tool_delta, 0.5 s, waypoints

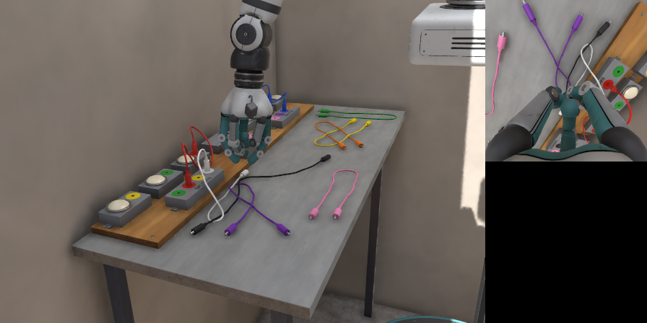R -15 363 898, -11 99 -12, -64 2 77, 23, tips 0 20 114, -5 5 130, 10 13 146, 15 -15 89, -16 -5 146. Base. Camera 473, -2 38 92, 100 5 0

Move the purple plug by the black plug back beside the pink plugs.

R543461542522524564505t500506491i489501487m500500500r497499504l500500500
